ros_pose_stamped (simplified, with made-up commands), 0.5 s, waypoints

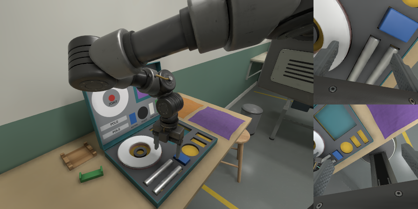R 455 36 460, 0 0 -100, 0 -100 0, 110. L 304 326 89, 0 0 -100, -83 -56 0, 84. Base. Camera -101 573 546, 80 -39 -47, -43 -90 2
right_pose: {position: {x: 0.4553, y: 0.0361, z: 0.4604}, orientation: {x: 1.000, y: 0.000, z: 0.000, w: 0.000}}
right_gripper: {position: 0.1100}
left_pose: {position: {x: 0.3041, y: 0.3258, z: 0.0893}, orientation: {x: 0.883, y: -0.469, z: 0.000, w: 0.000}}
left_gripper: {position: 0.0844}
base: {forward: 0.0000, left: 0.0000, turn_left: 0.000}

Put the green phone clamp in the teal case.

right_pose: {position: {x: 0.4554, y: 0.0359, z: 0.4604}, orientation: {x: 1.000, y: 0.000, z: 0.000, w: 0.000}}
left_pose: {position: {x: 0.3343, y: 0.4421, z: 0.0952}, orientation: {x: 0.958, y: -0.287, z: -0.001, w: 0.002}}
left_gripper: {position: 0.0914}
